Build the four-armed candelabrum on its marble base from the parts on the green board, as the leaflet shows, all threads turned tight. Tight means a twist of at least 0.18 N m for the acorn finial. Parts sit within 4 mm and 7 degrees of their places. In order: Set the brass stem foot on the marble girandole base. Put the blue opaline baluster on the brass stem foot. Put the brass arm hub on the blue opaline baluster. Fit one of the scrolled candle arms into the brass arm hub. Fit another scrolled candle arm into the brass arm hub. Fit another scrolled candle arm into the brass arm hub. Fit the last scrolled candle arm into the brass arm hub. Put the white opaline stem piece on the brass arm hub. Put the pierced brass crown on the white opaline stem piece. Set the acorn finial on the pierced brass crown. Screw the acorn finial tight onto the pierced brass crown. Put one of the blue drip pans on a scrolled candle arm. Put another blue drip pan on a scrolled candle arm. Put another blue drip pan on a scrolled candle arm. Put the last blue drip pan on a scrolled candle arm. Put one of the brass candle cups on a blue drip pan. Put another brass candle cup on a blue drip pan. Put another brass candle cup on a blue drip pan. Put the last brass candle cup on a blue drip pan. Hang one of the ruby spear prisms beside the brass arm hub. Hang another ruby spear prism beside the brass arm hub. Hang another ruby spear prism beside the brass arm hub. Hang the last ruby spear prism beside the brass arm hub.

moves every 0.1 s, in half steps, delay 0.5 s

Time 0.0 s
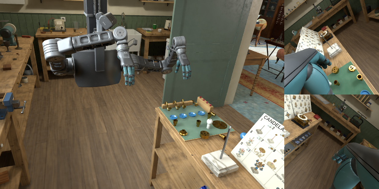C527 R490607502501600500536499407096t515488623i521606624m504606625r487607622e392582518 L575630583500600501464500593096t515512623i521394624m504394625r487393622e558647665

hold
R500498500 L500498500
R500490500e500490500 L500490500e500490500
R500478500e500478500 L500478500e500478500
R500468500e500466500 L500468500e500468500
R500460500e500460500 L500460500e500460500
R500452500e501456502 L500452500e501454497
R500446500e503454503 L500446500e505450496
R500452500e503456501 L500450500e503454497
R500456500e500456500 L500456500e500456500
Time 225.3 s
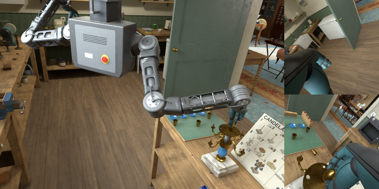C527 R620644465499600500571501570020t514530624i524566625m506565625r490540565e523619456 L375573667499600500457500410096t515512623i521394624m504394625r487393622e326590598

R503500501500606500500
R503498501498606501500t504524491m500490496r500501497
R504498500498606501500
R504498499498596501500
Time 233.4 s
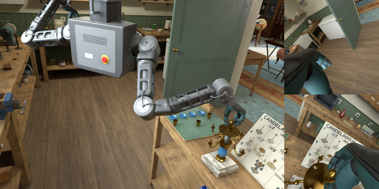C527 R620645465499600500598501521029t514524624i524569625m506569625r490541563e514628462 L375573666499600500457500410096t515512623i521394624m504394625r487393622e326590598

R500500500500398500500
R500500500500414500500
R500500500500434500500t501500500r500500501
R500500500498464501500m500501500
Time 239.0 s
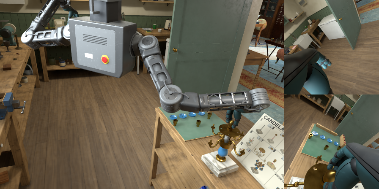C527 R620644465499600501489499599030t515525624i523569625m506569625r490540566e541608453 L375573667499600500457500410096t515512623i521394624m504394625r487393622e326590598

R500500500500512500500
R500500500500526500500i500495500m500495500
R500500500500542500500t500503500i500501499m500500499
R500502500499570498500t500504499i500497499m500496498
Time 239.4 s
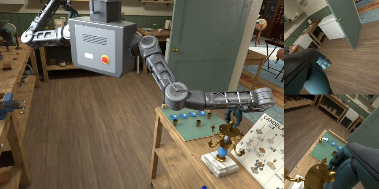C527 R620644465499600501472499596030t515525624i523569625m506569625r490540566e545606454 L375573667499600500457500410096t515512623i521394624m504394625r487393622e326590598

R500502500499592498500t501513497i499492498m500491497r500500497
R497502499500604500500t503522492i498486496m500487495
R497500499500606500500t503523492i498487496m499487495r500500497e424568530
R497500499500606500500t504523492i498486496m499487495r500500497
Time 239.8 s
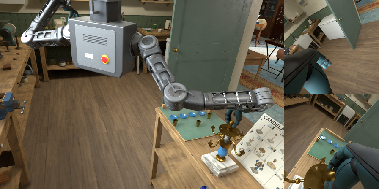C527 R620644465499600500481499598023t515528624i524566626m506567626r490540566e543607454 L375573667499600500457500410096t515512623i521394624m504394625r487393622e326590598

R498500501500606500500r500500497
R500500500500606500500r500500497e444542533
R498500501499606498500r500501497
R498500501499606498500
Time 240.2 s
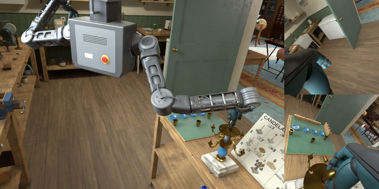C527 R620645465499600500539500592020t514530624i524564625m506565625r490540564e529615454 L375573667499600500457500410096t515512623i521394624m504394625r487393622e326590598

R498500501500606500500e501538540
R500500500501606502500r500501498
R500500500500606500500
R500500500498606501500
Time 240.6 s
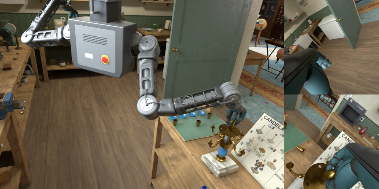C527 R620645465499600500592501539019t515530624i525564625m506564625r490540560e516626461 L375573666499600500457500410096t515512623i521394624m504394625r487393622e326590598

R500500500499602503500r500501499
R502500499499588503500
R501500497498566501500
R499500498498536501500t504524491m500490496e530500510
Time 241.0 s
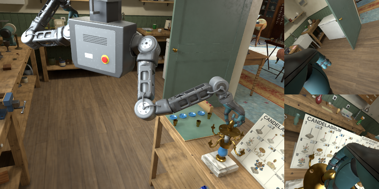C527 R620645465500600501594501465019t515530624i525564625m506564625r490541558e515634469 L375573667499600500457500410096t515512623i521394624m504394625r487393622e326590598

R499500498500514500500
hold
hold
R499500498500494500500t502518494i497490497m500492497
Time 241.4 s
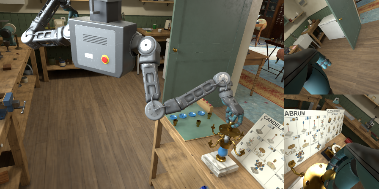C527 R620645465500600501549501413019t515530624i525564625m506563625r490543556e528639477 L375573667499600500457500410096t515512623i521394624m504394625r487393622e326590598

R499500498500488500500t501506498i499497499m500497499
R499500498500474500500t500499500i500501500m500501500
R500500500500456500500t500497500i501503500m500503500
R500500500500430500500t499496500i500504500m500505500e445488470
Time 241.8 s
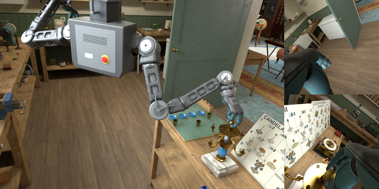C527 R620645466500600501533501406019t516530624i525564625m506563625r490543556e532639479 L375573667499600500457500410096t515512623i521394624m504394625r487393622e326590598

R500500500500408500500
R497500499500396500500i500503500
R498500501500394500500i500501500r500498505
R499500498502394499500r500497506
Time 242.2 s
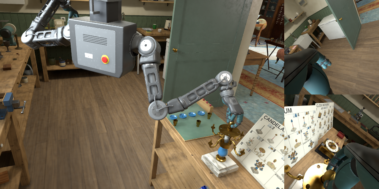C527 R620645465500600501542501409021t516528624i524565626m506564625r490543556e529639478 L375573667499600500457500410096t515512623i521394624m504394625r487393622e326590598

R499500498502394499500i499500500m501501500r500498506
R501498497501394497500r500500505
R502498499501394497500r500500504
R502498499502394499500
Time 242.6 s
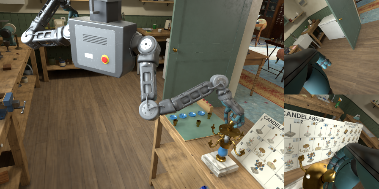C527 R620645465499600500586501448029t515524624i525569626m506568625r490543556e518636471 L375573667499600500457500410096t515512623i521394624m504394625r487393622e326590598

R502500499503394501500
R502500499503394501500
R502500499502394499500
R502500499502394499500
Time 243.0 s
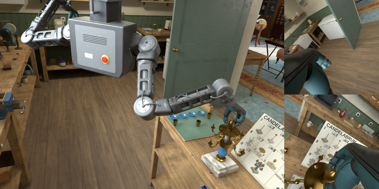C527 R619645465499600500598501521030t515524624i524569626m506569625r490540563e514628462 L375573667499600500457500410096t515512623i521394624m504394625r487393622e326590598

R502498499500398500500
R502498499500412500500
R500500500500434500500
R500502500500464500500
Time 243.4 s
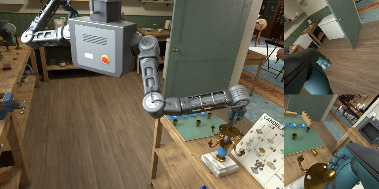C527 R620645465499600500556500583031t515524624i524569626m507570625r490540566e525619456 L375573667499600500457500410096t515512623i521394624m504394625r487393622e326590598

R500500500
R500500500498498501500
hold
R500500500t500504500i500494500m500495500
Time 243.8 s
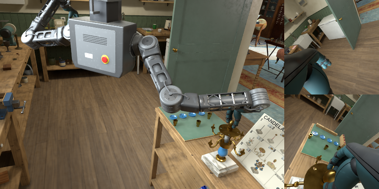C527 R620644465500600501489499599031t515524624i524569626m507570625r490540566e541609454 L375573666499600500457500410096t515512623i521394624m504394625r487393622e326590598

R500500500500504500500
R500500500500510500500t500504500i500494500m500495500
R499500498500526500500t500503501i500499500m500501500
R499500498500544500500t500502499i499497499m500498499
